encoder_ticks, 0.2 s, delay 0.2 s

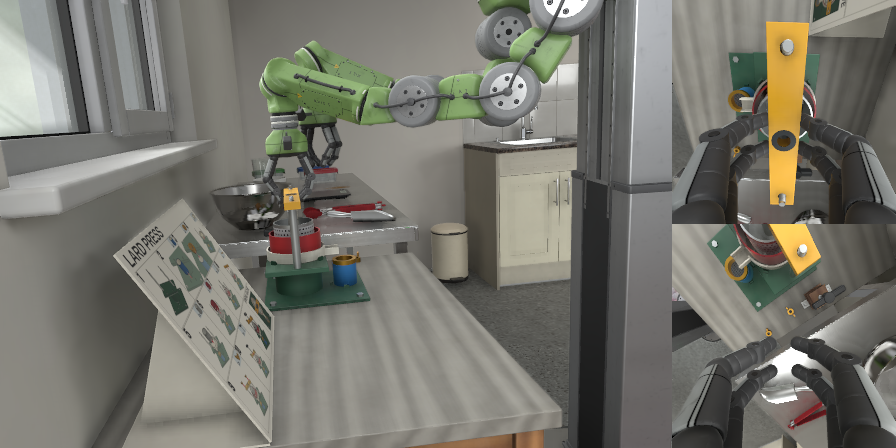R joints 0 4 87 26 109 160 134, 552 -201 285, 0 0 -100, 91 -41 0, 15, tips 18 -15 146, 18 16 146, -18 16 147, -18 -16 147. L joints -21 32 45 33 126 140 -24, 609 -8 229, 0 -1 -100, 99 15 0, 27, tips 18 21 146, 18 -22 146, -18 -22 146, -18 21 146. Torso joints 753. Base. Camera 445 1137 399, 6 -98 -21, -100 -4 -7
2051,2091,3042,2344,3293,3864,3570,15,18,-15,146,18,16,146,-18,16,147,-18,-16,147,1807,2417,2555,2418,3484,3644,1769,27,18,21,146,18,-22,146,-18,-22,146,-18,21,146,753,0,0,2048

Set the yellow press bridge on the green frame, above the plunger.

2051,2093,3040,2344,3294,3864,3570,15,18,-15,146,18,16,146,-18,17,146,-18,-16,146,1808,2420,2552,2418,3487,3642,1770,35,18,26,146,18,-26,146,-18,-26,147,-18,25,146,753,0,0,2048
